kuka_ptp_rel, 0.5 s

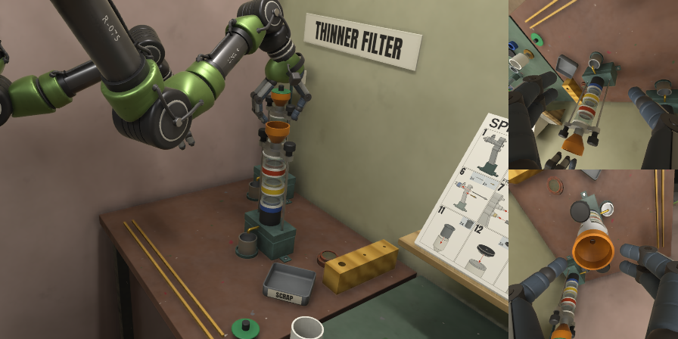R joints -23 26 94 -20 -86 -146, 621 -27 359, -1 6 -100, -97 26 2, 64, tips 0 -41 140, 12 40 141, -12 40 141. L joints -18 -11 126 -22 -91 -95, 445 100 288, 23 -40 -89, 47 84 -26, 90, tips 0 54 146, 12 -53 147, -12 -53 147. Torso joints 827. Base. Camera -16 -846 695, 52 74 -42, 83 -55 5

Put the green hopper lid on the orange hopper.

R: PTP_REL {A1 0.92, A2 -3.30, A3 4.52, A4 -2.46, A5 -2.41, A6 2.33}
R: GRIP(37.4)
R: SET_thumb({thumb_x 0.0, thumb_y 12.7, thumb_z -10.3})
R: SET_index({index_x 0.0, index_y -13.6, index_z -10.4})
R: SET_middle({middle_x 0.0, middle_y -13.8, middle_z -10.6})
L: PTP_REL {A1 -0.05, A2 -0.03, A3 0.05, A4 -0.03, A5 -0.02, A6 0.03}
L: GRIP(89.7)
